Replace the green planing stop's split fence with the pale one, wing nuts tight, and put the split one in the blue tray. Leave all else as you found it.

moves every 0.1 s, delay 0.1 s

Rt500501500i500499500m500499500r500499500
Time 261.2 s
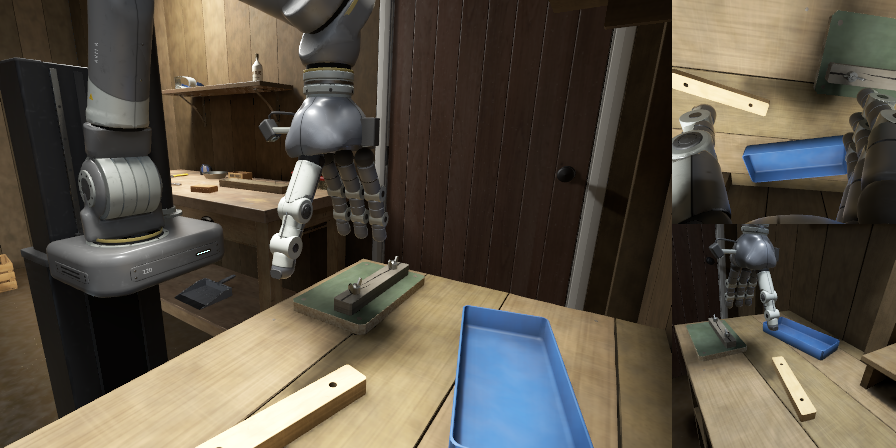C514 R499533364500600500553500585152t500408676i530590678m500590678r470590678e419433413

R502500504500504500500t500509500i500491500m500491500r500491500
R506501511500510500500t500512500i500488500m500488500r500488500
R510502517500514500500t500511499i500489499m500489499r500489499
R511503519500516500500t500508499i500490499m500490499r500490499
R511503520500517500500t500507500i500489500m500489500r500489500
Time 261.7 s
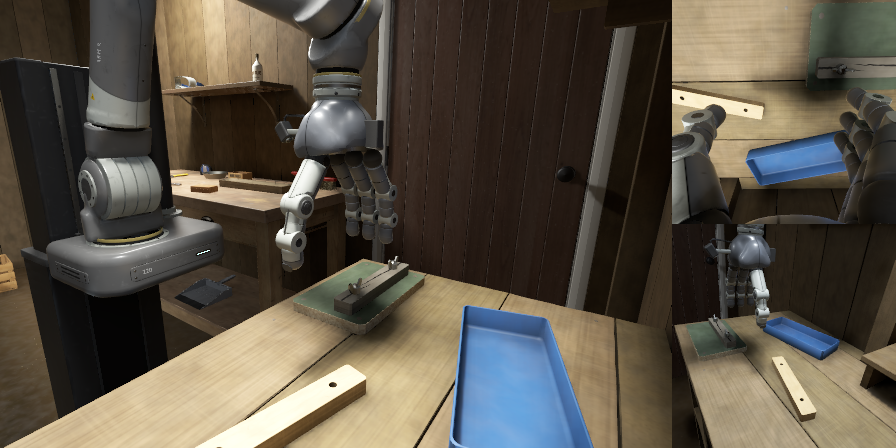C514 R502534370500600500566500575133t500420676i530577678m500577678r470577678e420433414

R511502520500517500500t500506500i500488500m500488500r500488500
R511502520500517500500t500507500i500488500m500488500r500488500
R511503520500517500500t500507499i500488500m500488500r500488500
R512503520500517499500t500508499i500488500m500488500r500488500
R512503520500518499500t500509500i500488500m500488500r500488500
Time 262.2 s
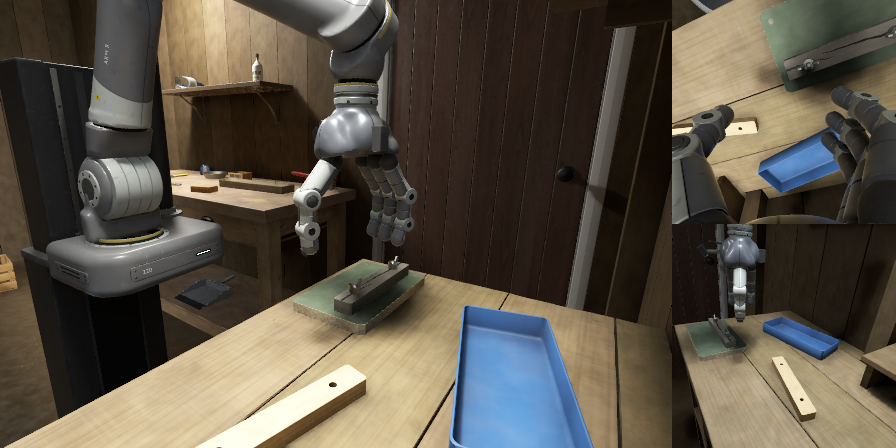C514 R508535380499600499586501552108t500429676i530560678m500560678r470560678e422433416

R511504520501519500500t500510500i500488500m500488500r500488500
R511504520501519500500t500511500i500488500m500488500r500488500
R511504519500519500500t500511500i500488500m500488500r500488500
R511504519500520500500t500511500i500488500m500488500r500488500
R511505520500519499500t500510500i500488500m500488500r500488500
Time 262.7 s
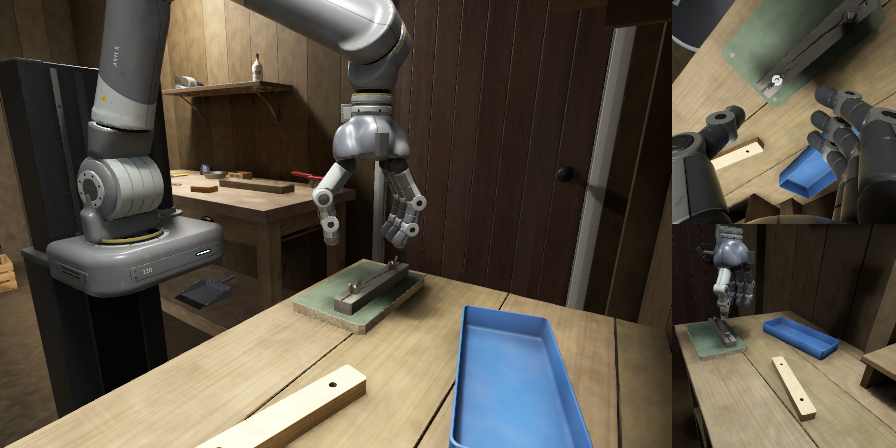C514 R515538392499600500599501514073t500444676i530540678m500540678r470540678e426434418

R511506520500518499500t500512500i500489500m500489500r500489500
R510505520500516500500t500512500i500495500m500495500r500495500
R511505519500514500500t500512500i500496500m500496500r500496500
R511506519500514500500t500512500
R511507519500514499500t500512500
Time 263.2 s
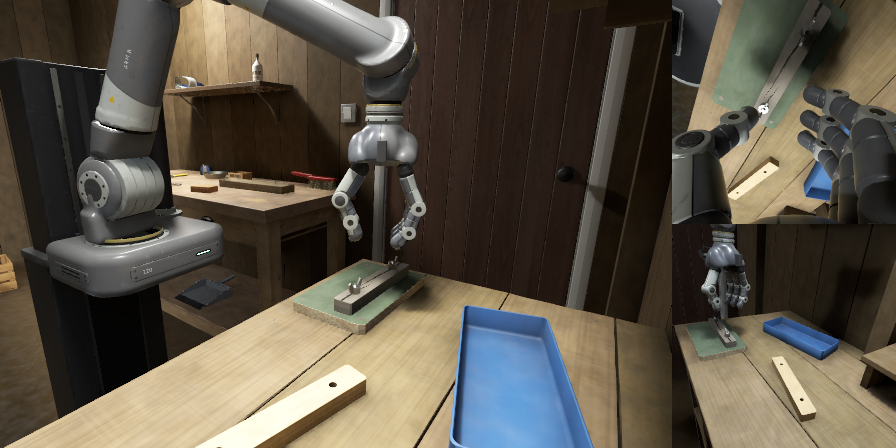C514 R521541403499600499598501482046t500460676i530529678m500529678r470529678e430435420

R511507519500514499500t500507498i500496499m500496499r500496499
R510507519501515500500t500503500i500499500m500499500r500499500
R510507519501515500500t500506498i500497499m500497499r500497499
R511508518500515499500t500514496i500494498m500494498r500494498
R510507517500515499500t500502500i500499500m500499500r500499500
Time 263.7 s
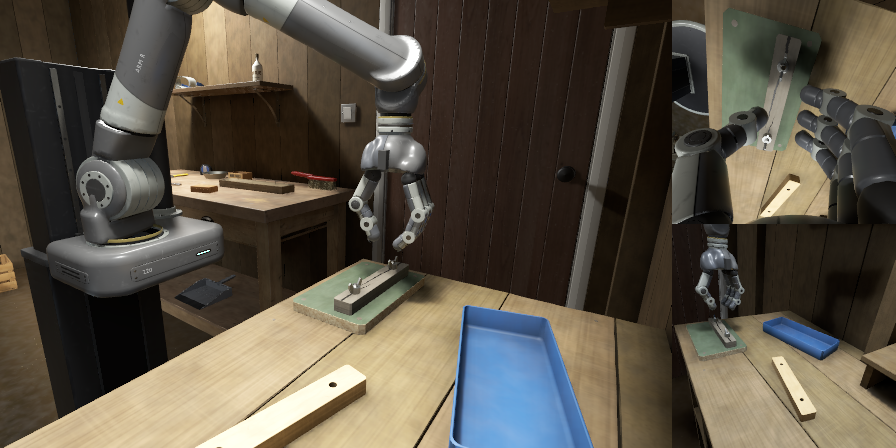C514 R527545413499600500589500455032t500470675i530525677m500525677r470525677e436437422

R509507516500514500500t500497502i500503501m500503501r500503501
R506505512500509500500
hold
hold
hold
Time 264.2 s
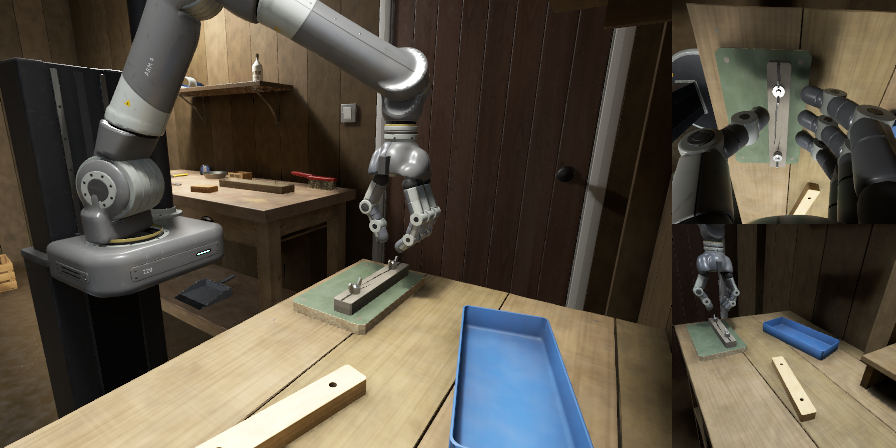C514 R530547419500600500580500440033t500471676i530527678m500527678r470527678e440439424

R501502500
R501510501
R502518502500498500500
R502521502
R502520501500498500500
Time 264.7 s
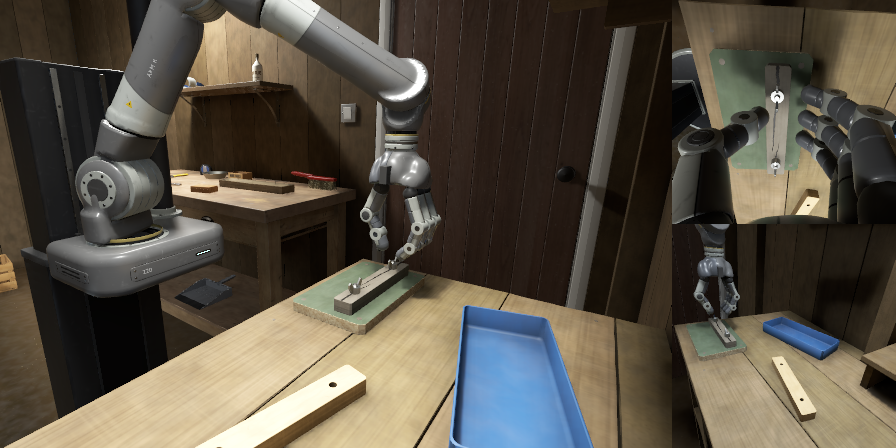C514 R531553420500600500581500442033t500470676i530527678m500527678r470527678e442440424

R501517501
R500513499
R499507495
R500502489
R504500486
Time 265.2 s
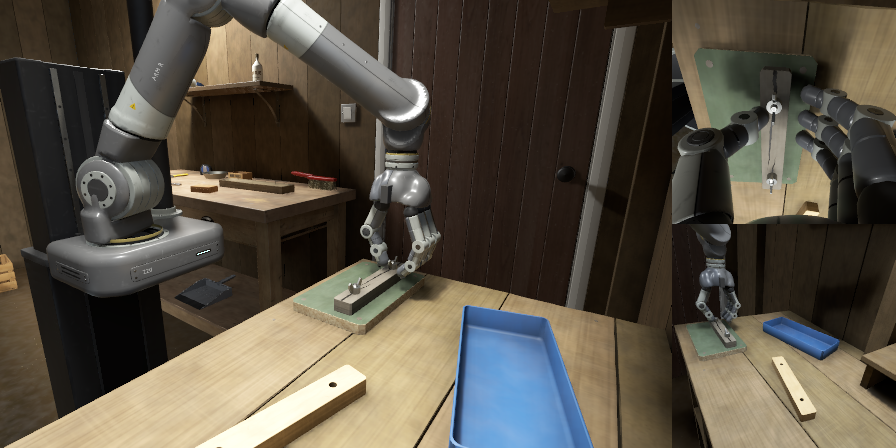C514 R531560418500600500582500443033t500470676i530527678m500527678r470527678e445442423

R509500487
R516499490
R520499495t500503499
R520500506
R517500517
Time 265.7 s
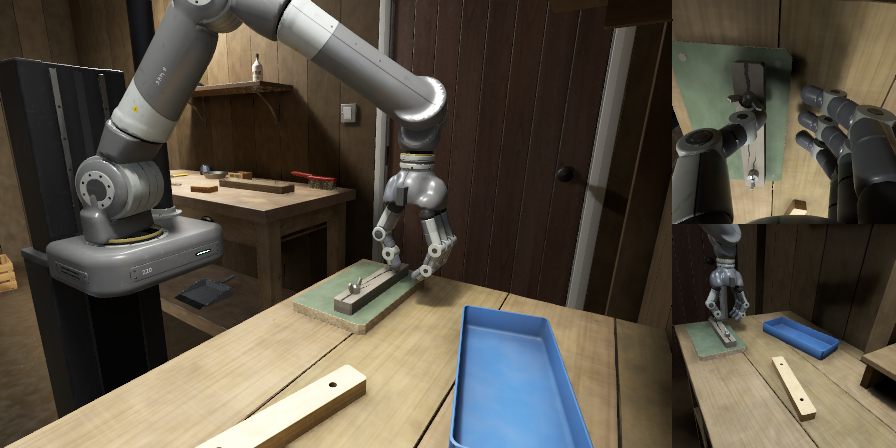C514 R538560413499600500582500443036t500468676i530527678m500527678r470527678e450445421

R507500523t500503499
R496500524
R485500518
R478500510t500496501
R477500498t500494502
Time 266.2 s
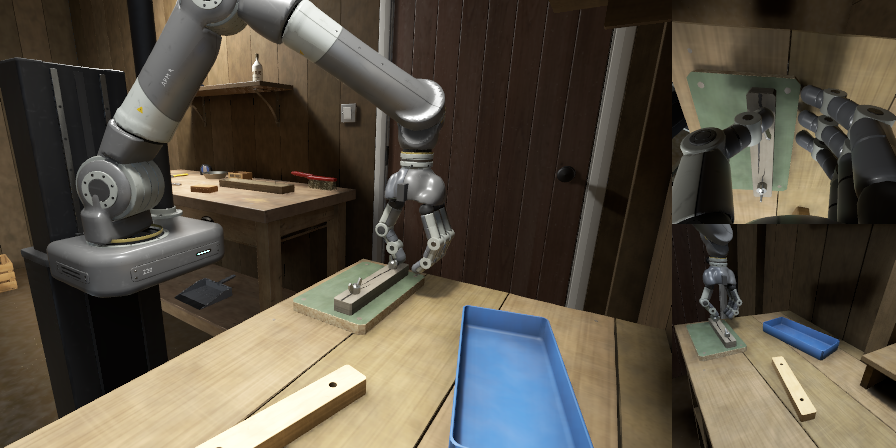C514 R538559423500600500582500443027t500477674i530527678m500527678r470527678e451445424

R480501489t500492502
R489502490t500492502
R496502495500500500500t500493502
hold
Rt500498501
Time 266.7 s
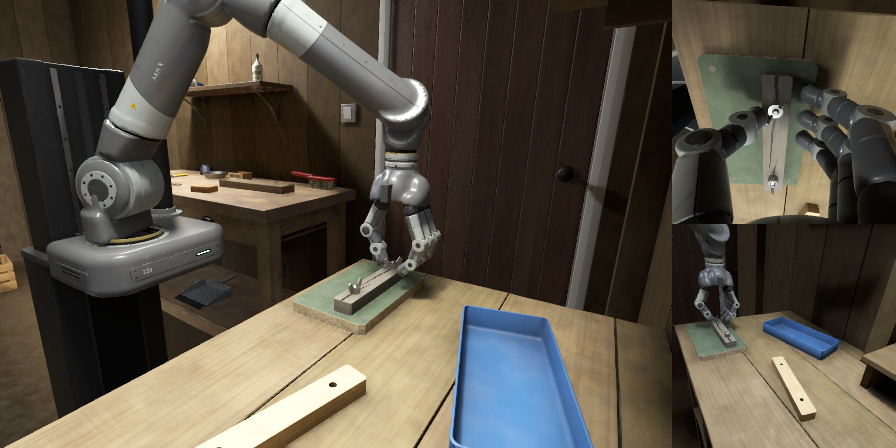C514 R531560420500600500582500442036t500468676i530527678m500527678r470527678e445442424

R499500499t500500501
R500500495500499500500t500502499
R501500489500497500500t500504499
R506500485500496500500
R513499485500495500500t500504499
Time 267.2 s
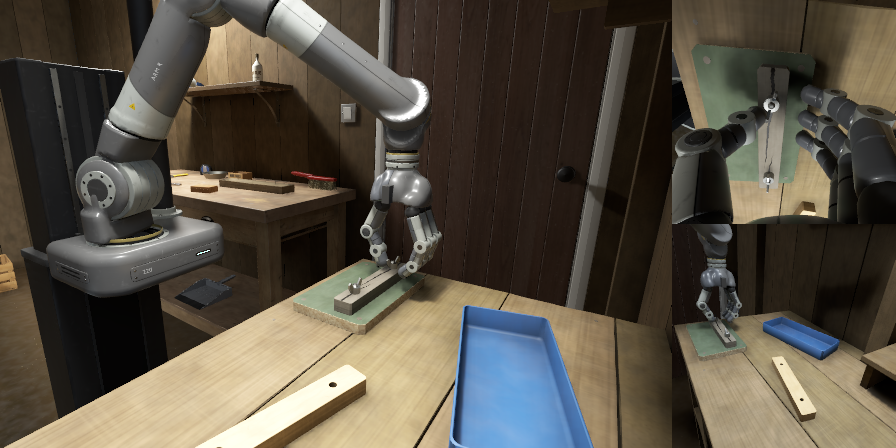C514 R532560417500600500583500445037t500467677i530527678m500527678r470527678e445442423

R519499492500495500500t500505499
R523500501500495500500t500506499
R520500513500495500500
R513500522500495499500t500505499
R501499525500495499500
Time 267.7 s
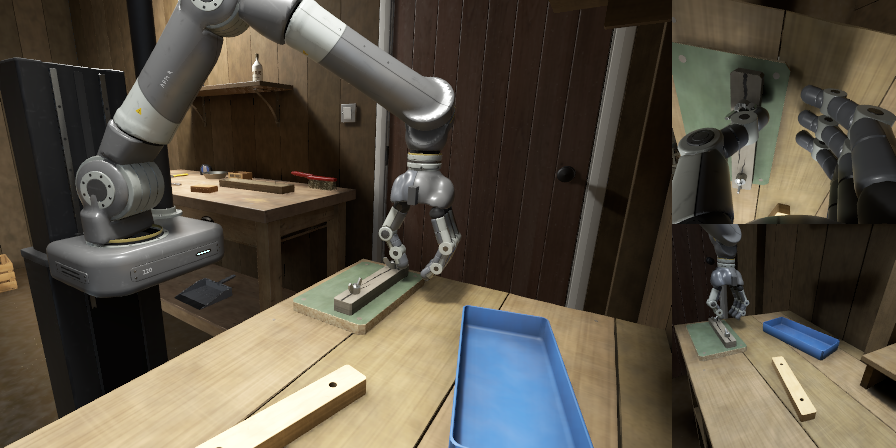C514 R541560417499600500588501453032t500471676i530527678m500527678r470527678e452447421

R491500523500495500500
R483500515500495500500t500498500
R478500505500495500500t500495501
R479500493500495500500t500493501
R485501483500495500500t500491502
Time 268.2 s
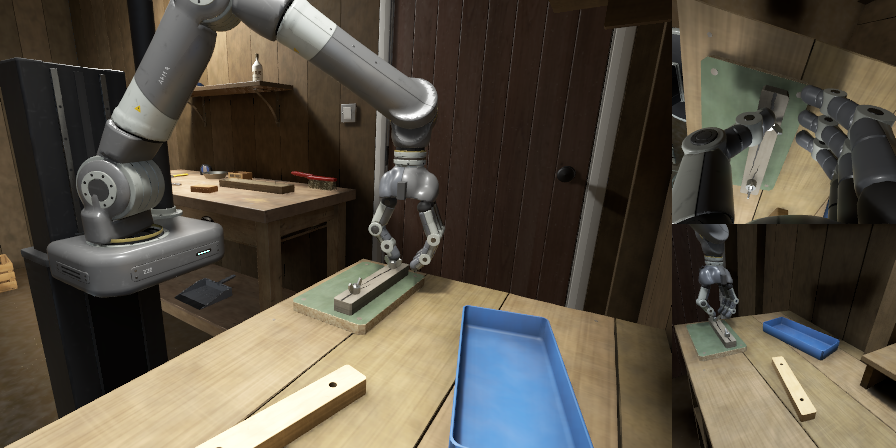C514 R535559424500600500593500462026t500477674i530527678m500527678r470527678e448444424

R496502478500495500500t500491502
R507502479500494500500t500493502
R518501487500494500500t500497501
R522500497500495500500t500500501
R520500509500495500500t500503500
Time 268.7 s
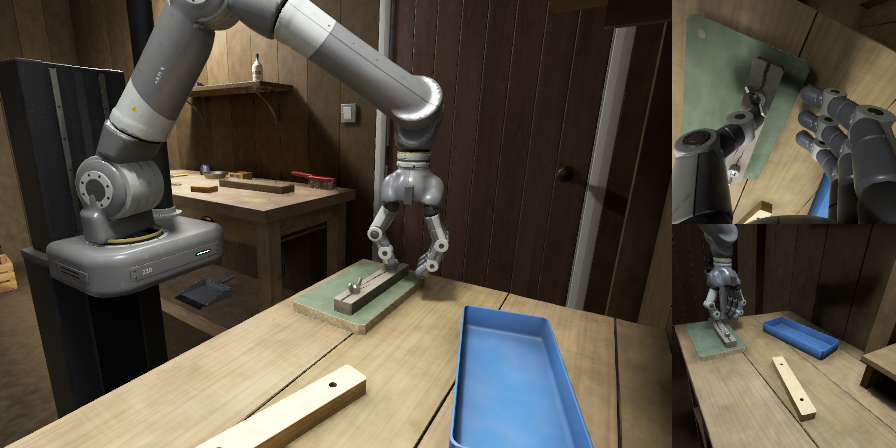C514 R537559416500600500596500471039t500464677i530527678m500527678r470527678e449444420

R515500519500495500500t500505500
R504500527500495500500t500505499
R494500529500495500500t500503500
R483500520500495499500
R477501509500496500500
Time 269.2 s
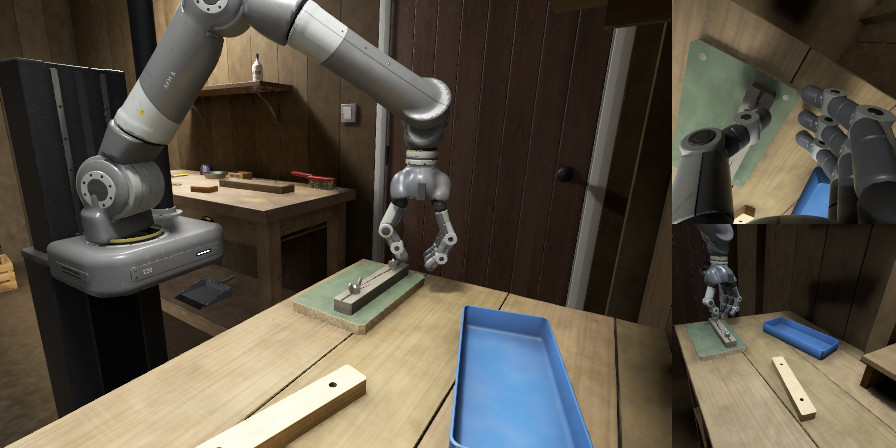C514 R541559425500600500598500482030t500474675i530527678m500527678r470527678e453447422

R477501496500496500500t500495501
R483501485500495500500t500493501
R493501479500495500500t500492501
R504502478500495500500t500493501
R515501485500495501500t500497501
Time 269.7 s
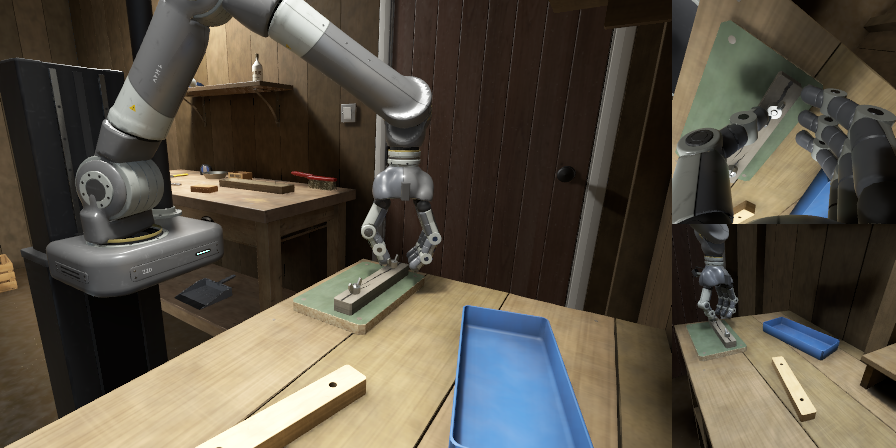C514 R533559421500600500600500491035t500468676i530527678m500527678r470527678e446443421

R520500494500494500500
R520500505500494500500t500502500
R516500516500495500500t500504499
R507500524500495500500t500506499
R496501528500495500500t500506499
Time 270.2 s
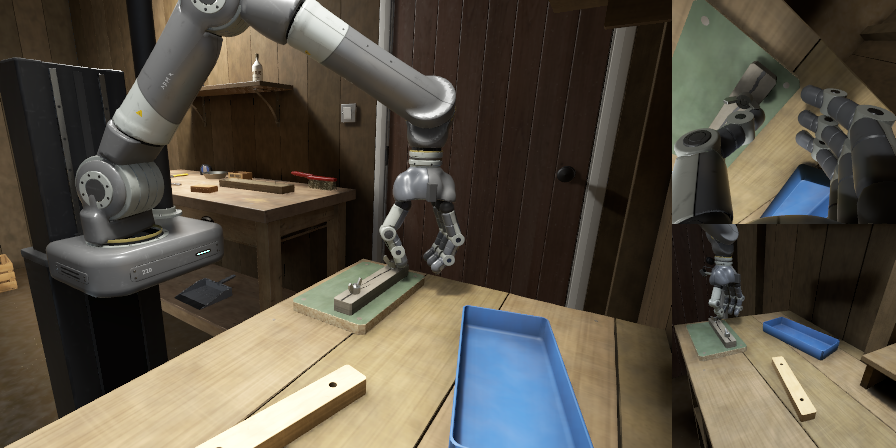C514 R543559420500600499600500502037t500466676i530527678m500527678r470527678e453447419

R485500525501496499500t500503500
R478500514501496499500
R477500501500496500500t500497501
R481500492500496501500t500495501
R487501485500496501500t500494501
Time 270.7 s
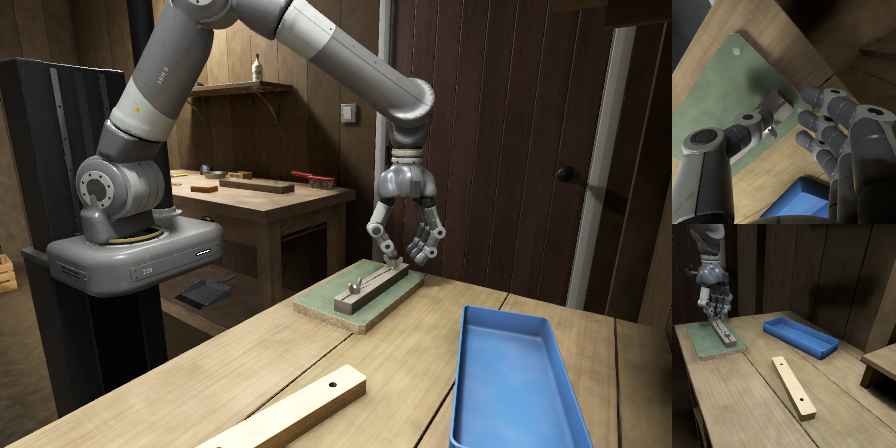C514 R535558428500600500599500511028t500476675i530527678m500527678r470527678e448444422

R494501482500497500500t500493501
R500501483500497500500t500494501
R504501487t500496501
R505501492500498500500t500499500
R505500496500498500500t500501500
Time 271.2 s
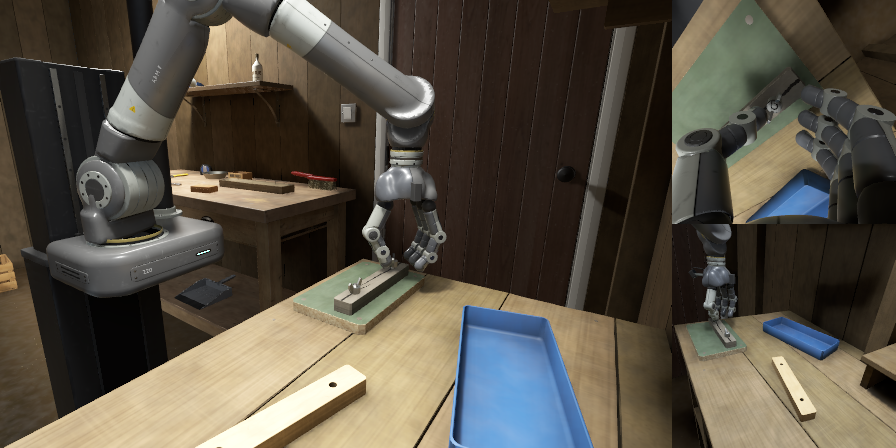C514 R534559420500600500599500517036t500468676i530527678m500527678r470527678e446443419

Rt500502500
hold
hold
hold
R497500500500501498500t500505500i500496500m500496500r500496500
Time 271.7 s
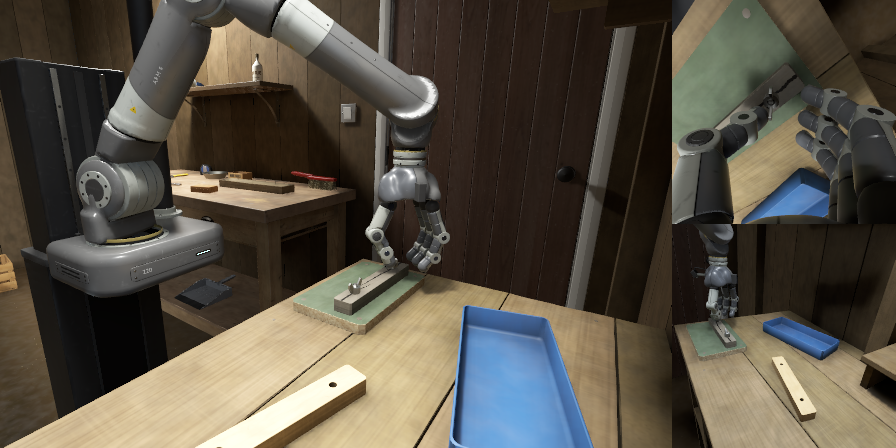C514 R535559419500600500598500518034t500470676i530527678m500527678r470527678e447444419

R494500499501502496500
R493500499501503495500t500505500i500495500m500495500r500495500
R493500499501503495500t500505500i500495500m500495500r500495500
R493500500501503495500t500505500i500496500m500496500r500496500
R493499499501503495500t500505500i500495500m500495500r500495500
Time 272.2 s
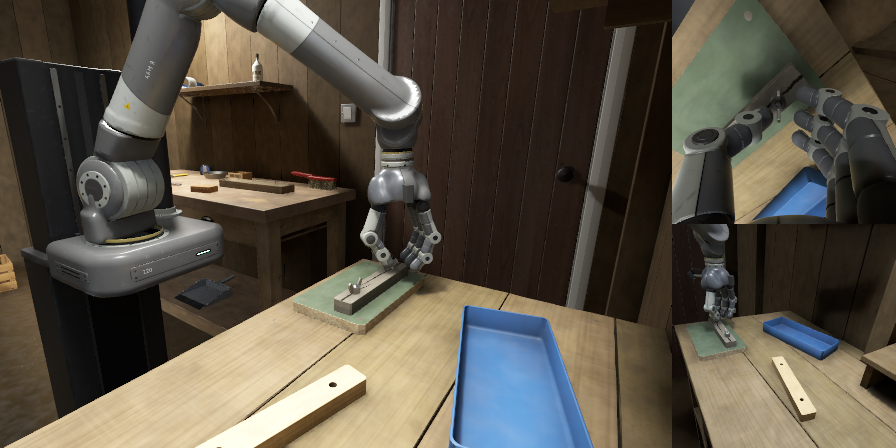C514 R532559419508600501599492514022t500476676i530521678m500521678r470521678e442441419

Rt500505500i500495500m500495500r500495500
Rt500505500i500495500m500495500r500495500
Rt500505500i500495500m500495500r500495500
Rt500505500i500495500m500495500r500495500
Rt500505500i500495500m500495500r500495500
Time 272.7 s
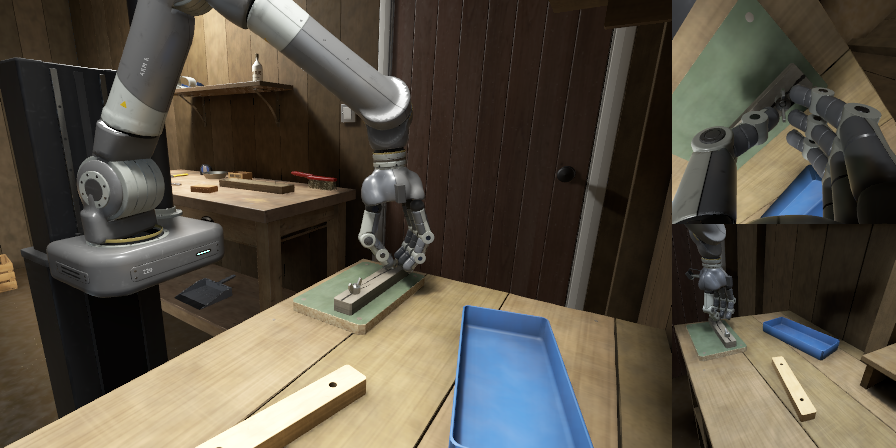C514 R531559419511599502599489512008t500483676i530514678m500514678r470514678e438439419

Rt500505500i500495500m500495500r500495500
Rt500505500i500495500m500495500r500495500
Rt500502499i500499500m500499500r500499500
Rt500507497i500498499m500497498r500499499
R500501500500498500500t500511494i500496497m500494496r500497497
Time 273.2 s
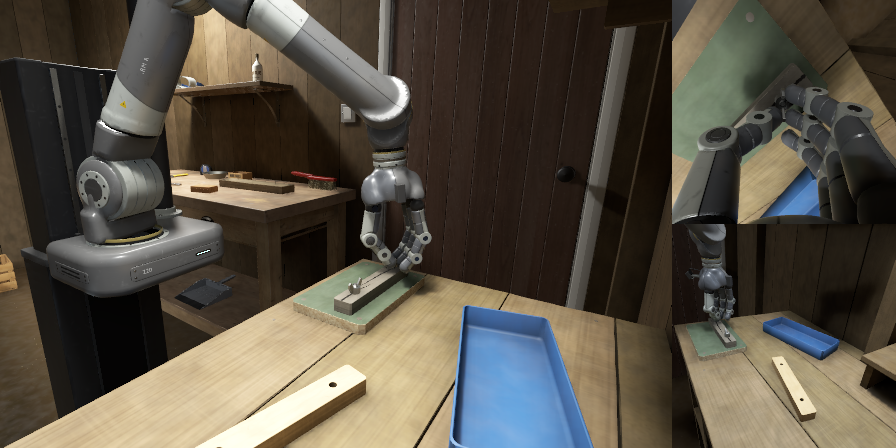C514 R531559419511599502599489512001t500487676i530509678m500511679r470508678e439439419

R501501500500490500500t500512494i500495497
R502500500500482500500i500495498m500491497r500496499
R503498501500480500500t500510496
R502496501500482500500
R501493501500487500500
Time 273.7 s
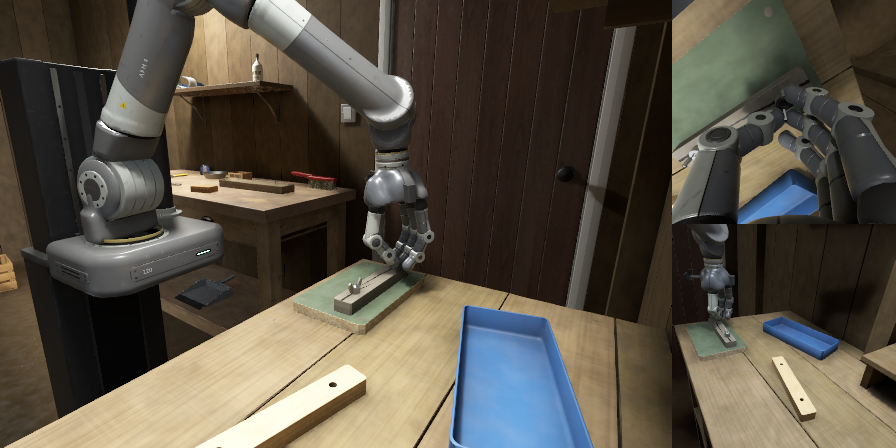C514 R532559419510599504594489533000t500489675i530508677m500511678r470504676e439439417

R501491500500493500500
R501488500
R500487500m500488496
R500491500
R500497500
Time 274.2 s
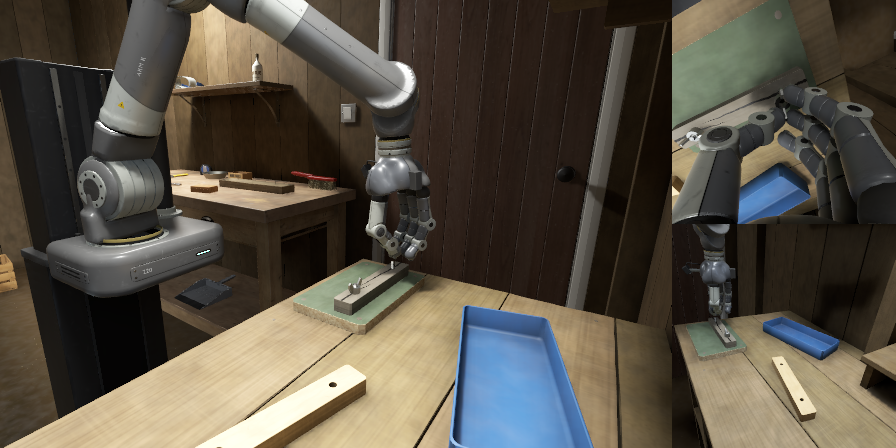C514 R532553419510599505589489545000t500490675i530507677m500512679r470503676e438439417

hold
hold
R493500503500511499500
R487500507500522498500m500488494r500499500
R481499511500530498500
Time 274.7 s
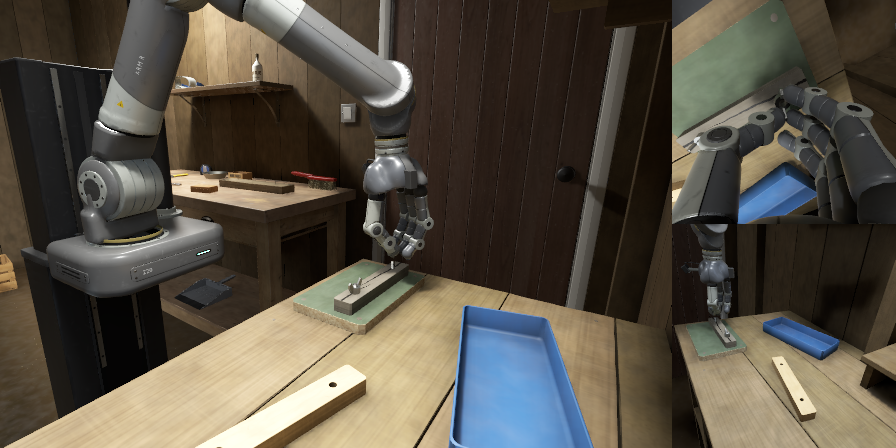C514 R530553420511599504593488534000t500490675i530507677m500512679r470503676e436438418

R479500511500535498500
R479500512500537498500
R479500512500537498500
R480501511500537498500
R483504509499532499500
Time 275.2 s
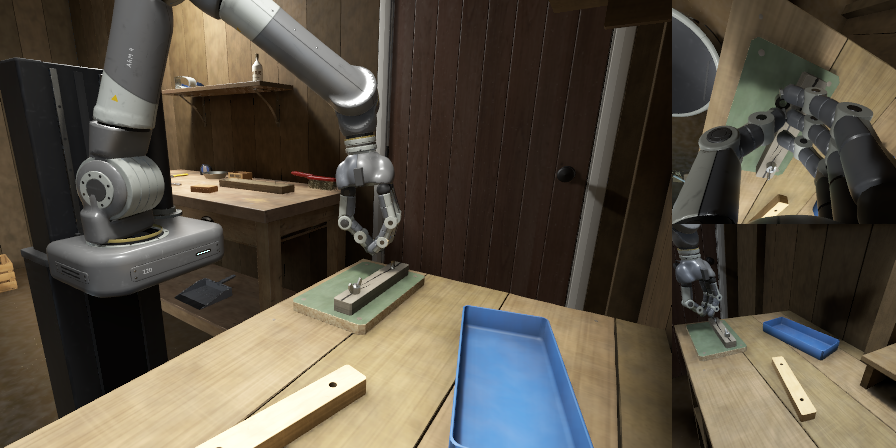C514 R519553427515599495594484469000t500490675i530507677m500512679r470503676e425433426

R487508508499523499500
R492517505500513500500
R496526502500505500500
R499526501500501500500
R499518501i500497499m500487494
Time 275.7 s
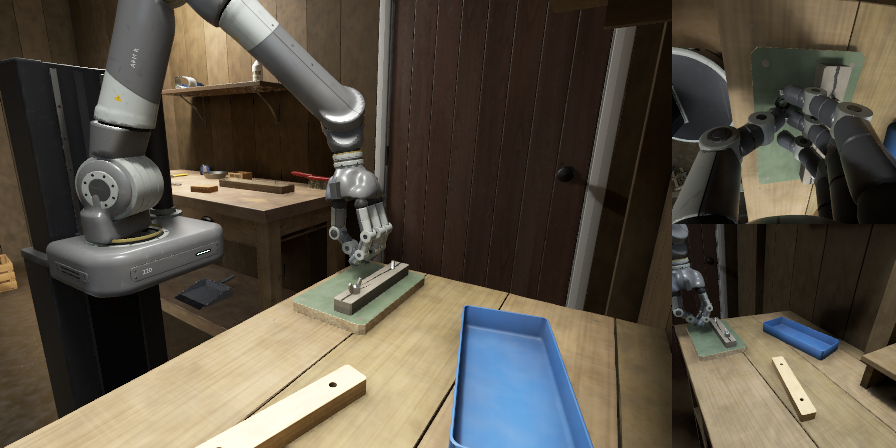C514 R514560429514598490580482442000t500490675i530507677m500512679r470503676e425433429

R499509500
hold
hold
hold
Rt500506498i500498500m500490497
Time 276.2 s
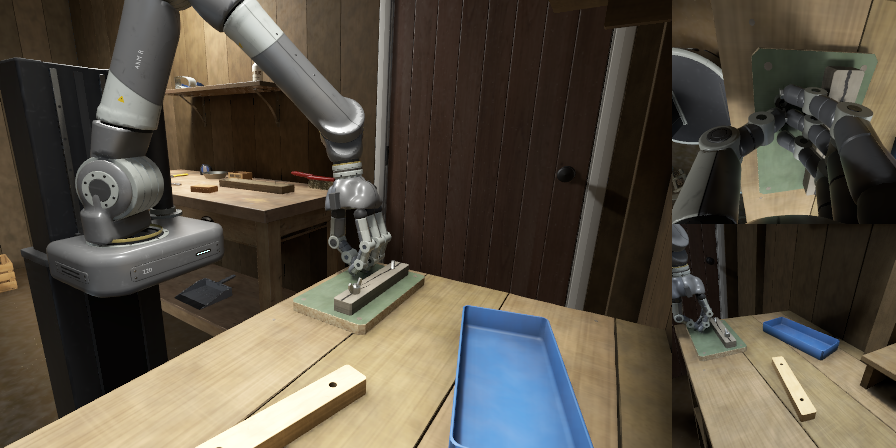C514 R514565429514598490580482443000t500490675i530507677m500512678r470503676e428434429

Rt500502499i500499500m500497499
R500500500t500499500i500501500m500501500r500501500
Rt500498500i500502500m500502500r500503500
Rt500496500i500504500m500503499r500504500
Rt500495500i500506500m500504499r500506500
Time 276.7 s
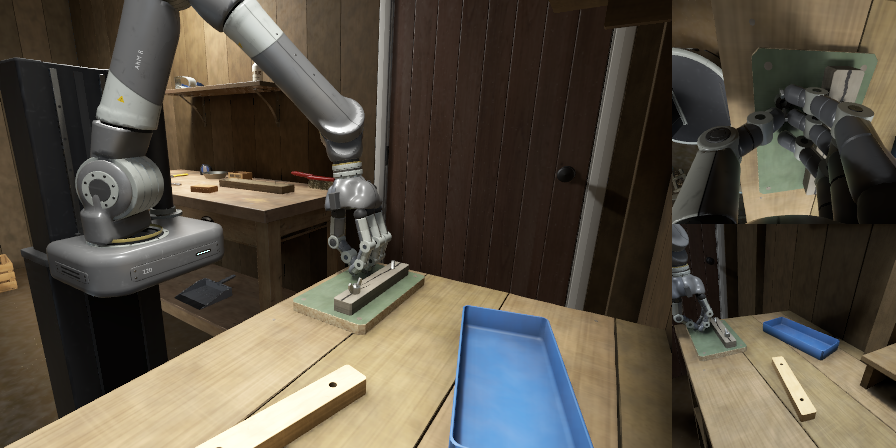C514 R514565429514598490580483443003t500488675i530509677m500514679r470504676e428434429

Rt500485500i500515500m500512499r500517501
Rt500484500i500516500m500513500r500520502
Rt500486501
Rt500488501m500504500r500509501
Rt500490501i500503501
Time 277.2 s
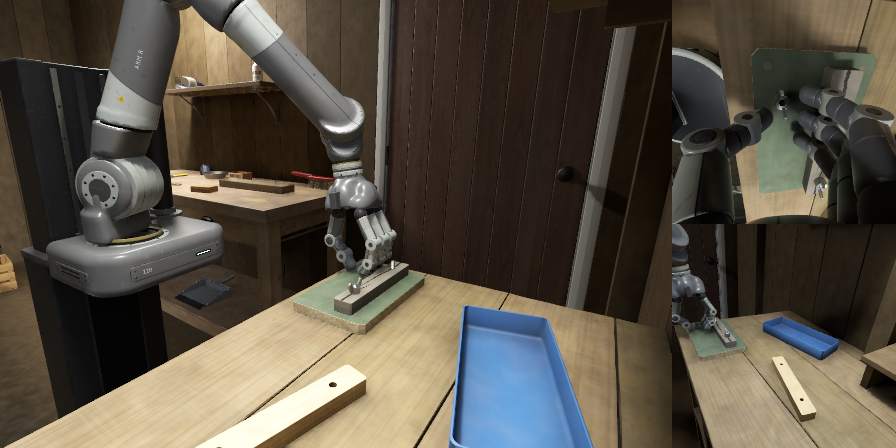C514 R514565429514598490580482443030t500474675i530526677m500527678r470525677e428434429

hold
R500499500t500492501
R499490500t500493502
R499480499t500496502
R499472496t500503500
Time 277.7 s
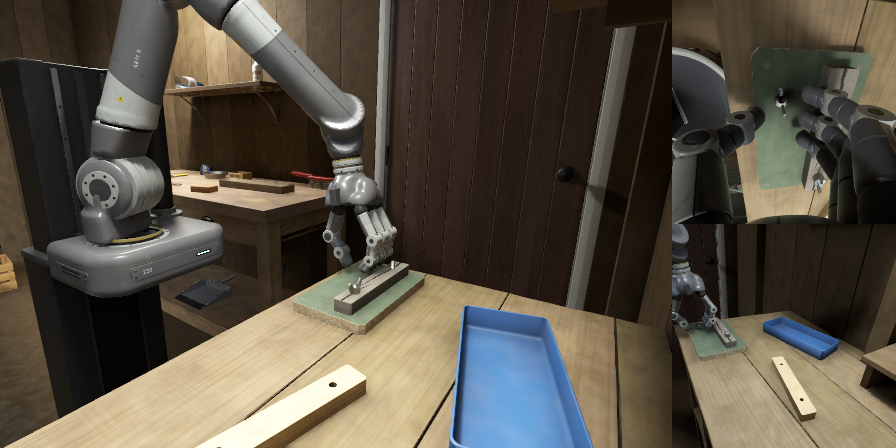C514 R514562429514598490580483443039t500465676i530528678m500527678r470527678e427434429

R499472489t500505500
R498481473502500503500t500505499
R497491457504500506500
R497498448505500507500
R496499447504499506500t500501500
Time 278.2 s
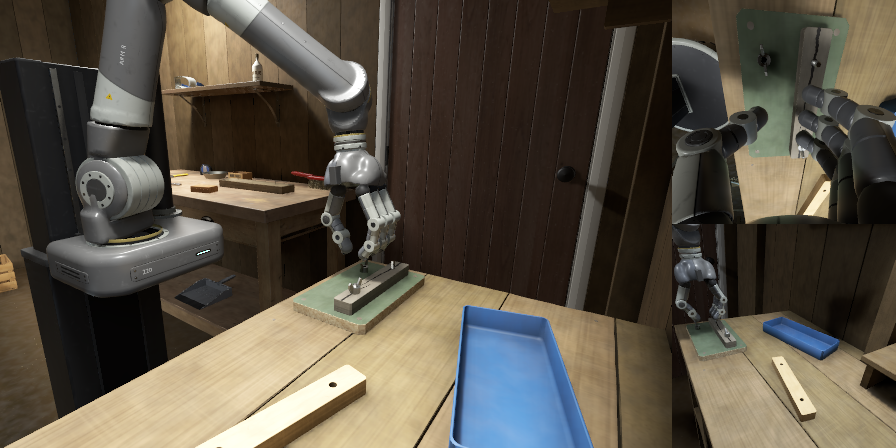C514 R513552415509599494581489442035t500469676i530528678m500527678r470527678e421432426

R495500449503499506500
R496502454503500505500
R498511467502500503500
R499518483501500502500
R499519495
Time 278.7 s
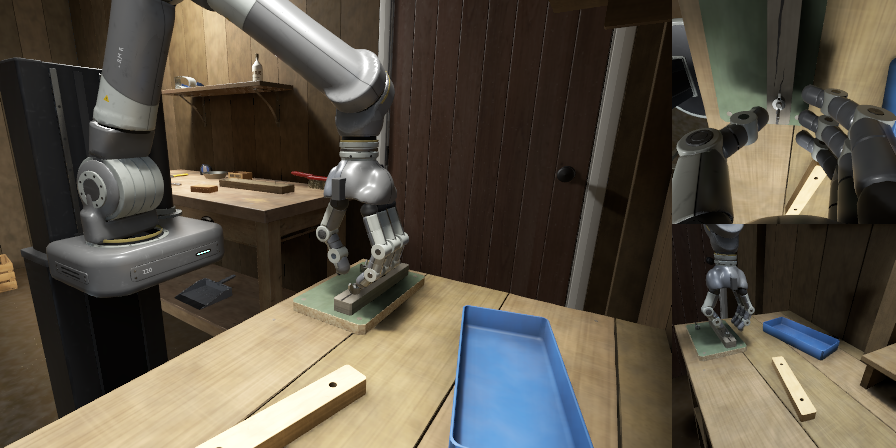C514 R510555392501600500582499443034t500470676i530528678m500527678r470527678e428435418

R500515498
R500507494
R501502489
R504500487
R509500487
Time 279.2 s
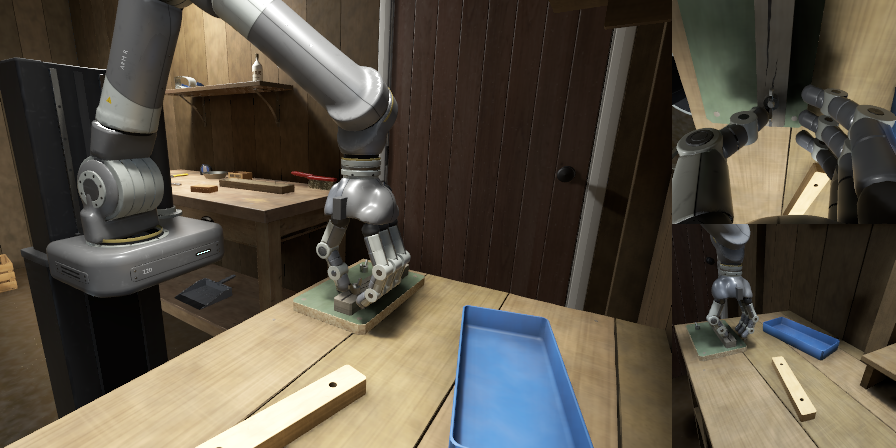C514 R511560389500600500582500443035t500470676i530528678m500527678r470527678e432437416

R516499490
R520500497t500503499
R520500508
R516500518t500504499
R507499525t500502500
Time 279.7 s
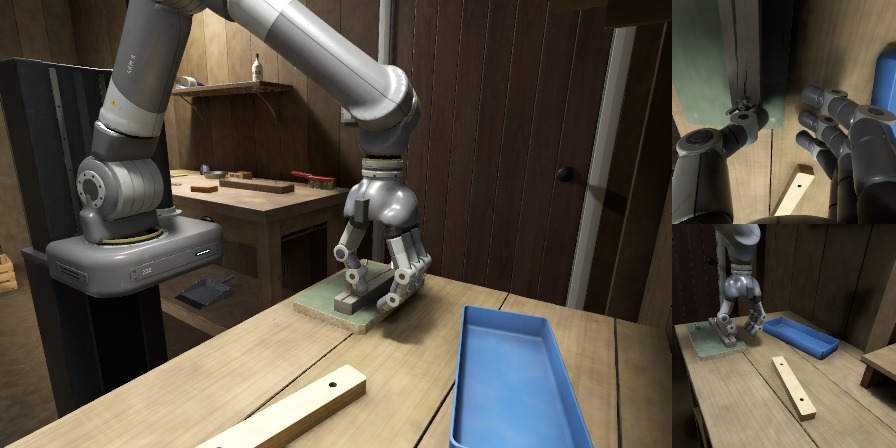C514 R519560387500600500582500443033t500471675i530528678m500527678r470527678e438440413

R495500524
R483500517t500498501
R477501508
R478501497t500493502
R482501489t500492502
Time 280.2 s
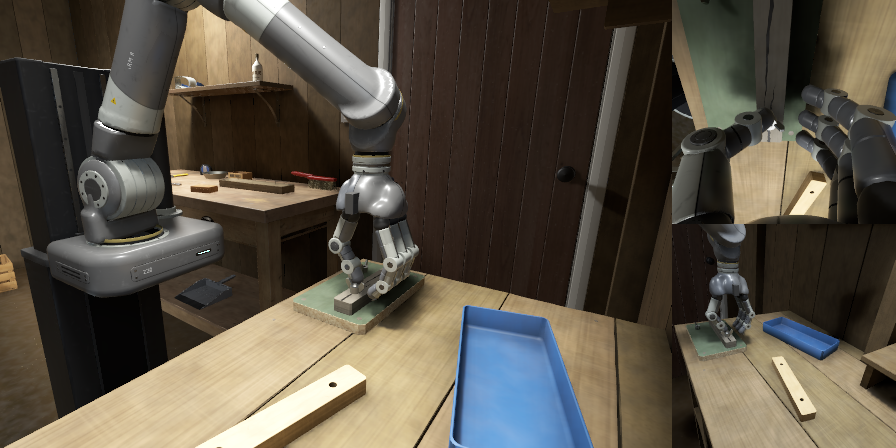C514 R514559395500600500582500443028t500476674i530528678m500527678r470527678e434437417

R490501491t500492502
R496501496t500495501
hold
hold
R499500494500498500500t500501500
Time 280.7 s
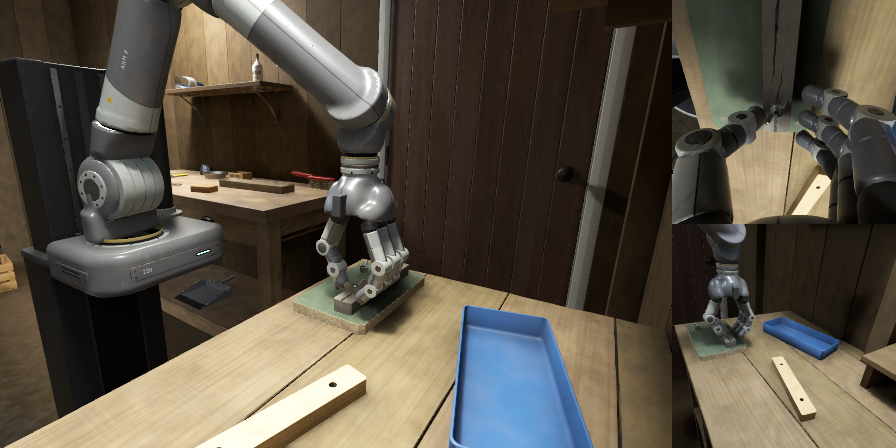C514 R511559392500600500582500443037t500467677i530528678m500527678r470527678e431436417

R500500489500497500500t500503499
R506500485500496500500t500504499
R513500485500495500500t500505499
R520500492500495500500t500505499
R523500502500495500500
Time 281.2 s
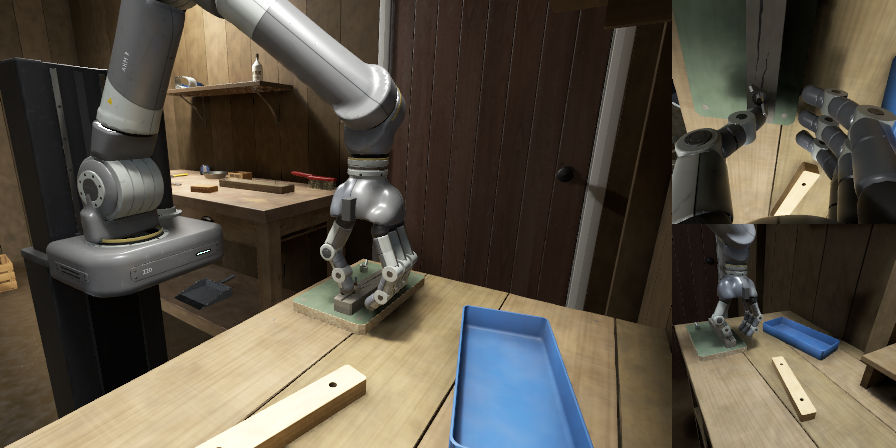C514 R514559386500600500586500449037t500467676i530528678m500527678r470527678e434438414

R519499513500495500500t500506499
R513500522500495500500
R501500525500495499500
R491500523500496499500
R482500515500496500500t500498500
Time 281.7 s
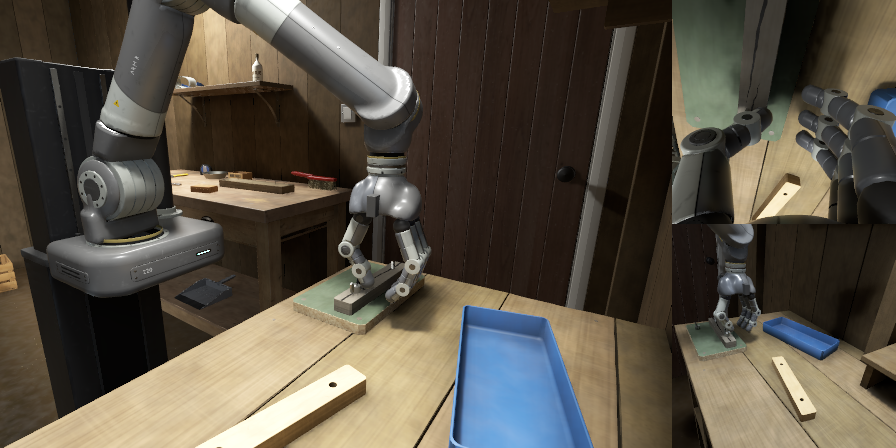C514 R520559393500600500591500458028t500476675i530528678m500527678r470527678e438439414

R477501505500495500500t500495501
R479501493500495500500t500493502
R484501483500495501500t500491503
R497502479500495501500t500491503
R508502480500495500500t500494501
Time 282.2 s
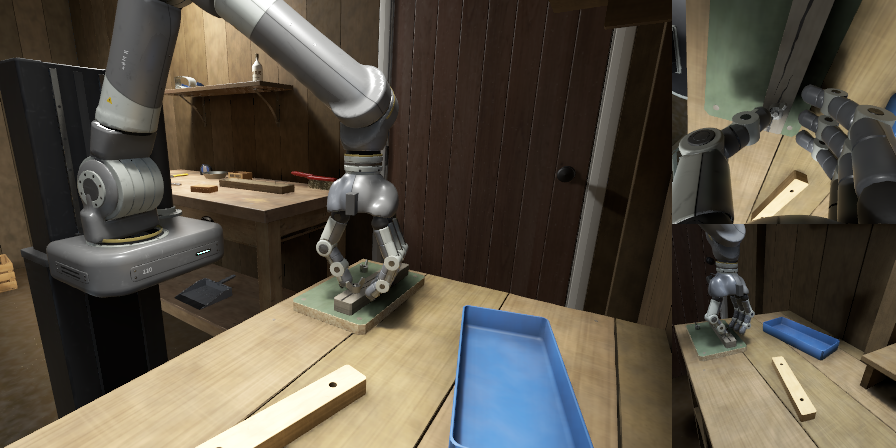C514 R512559392500600500594500466033t500471676i530528678m500527678r470527678e432436416

R517500488500495500500t500497500
R521499498500495500500
R520500509500494500500t500503499
R515500519500494500500t500505499
R505501527500495499500t500506499
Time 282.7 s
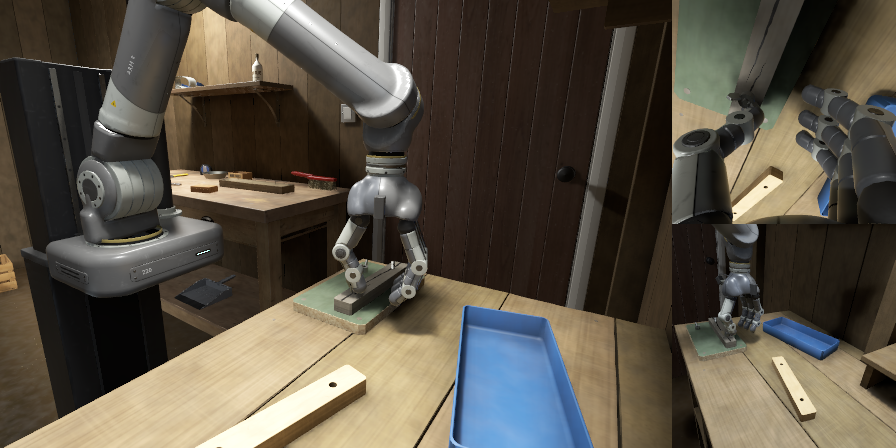C514 R520559388499600499597501477039t500465676i530528678m500527678r470527678e438440412

R495501533501496499500
R483501523500497500500t500501501
R477501509500497500500
R478501495501496500500t500497502
R483501486501495500500t500495502
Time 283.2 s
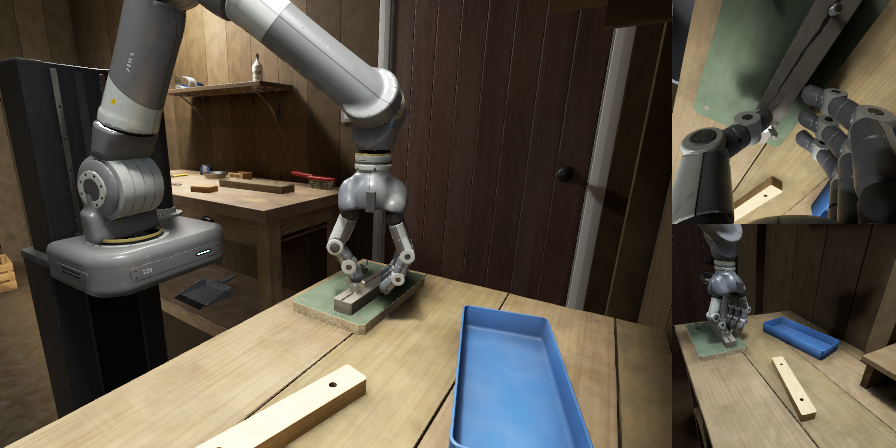C514 R515559398500600499599500486029t500475675i530528678m500527678r470527678e434437416

R493501479500495500500t500494501
R504501478500495500500t500495501
R514501485500495500500
R520500495500495500500
R520500506500495500500t500502499
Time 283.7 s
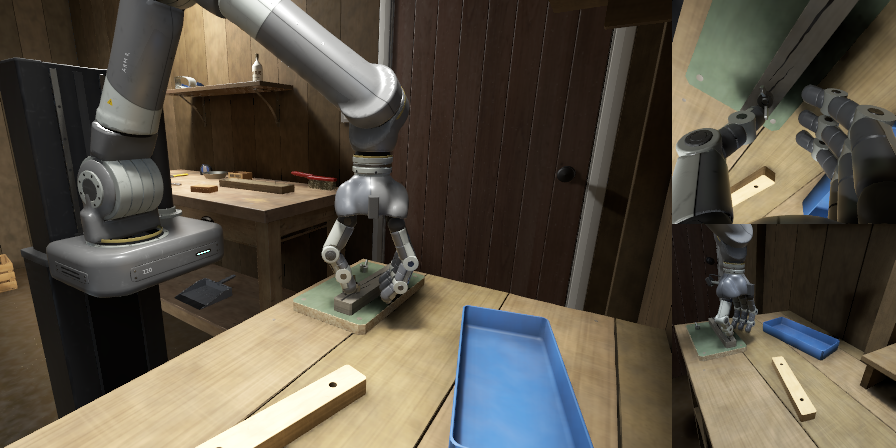C514 R516559390500600500600500496038t500466677i530528678m500527678r470527678e434438413

R517500516500495500500t500504499
R507500524500495500500t500505498
R496501529500495500500t500505499
R485500525500496500500
R478500513500496500500
